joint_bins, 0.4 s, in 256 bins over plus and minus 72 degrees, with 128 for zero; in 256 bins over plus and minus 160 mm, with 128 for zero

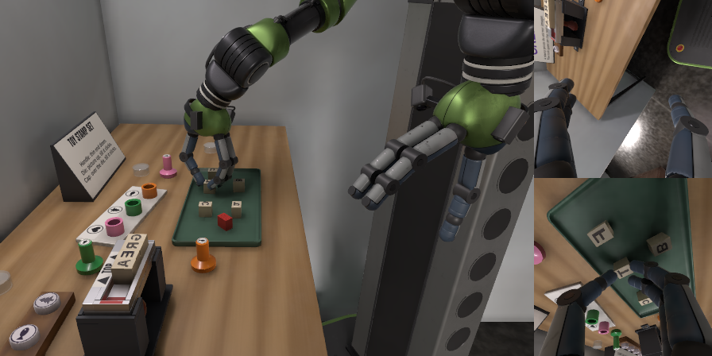R joints -23 -27 98 -38 -55 -90, 309 -169 34, 8 16 -98, -70 71 6, 15, tips 0 -16 145, 12 18 147, -12 14 146. L joints 1 -52 129 0 -87 -1, 188 222 157, 51 0 -86, -86 0 -51, 126, tips 0 75 145, 12 -74 147, -12 -74 147. Torso joints 814. Base. Camera 476 485 370, -36 -82 -44, -92 39 2

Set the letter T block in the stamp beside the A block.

126 125 142 132 118 122 0 128 128 128 128 128 128 128 128 128 128 128 128 128 128 128 255 128 128 128 128 128 128 128 128 128 128 128 128 128
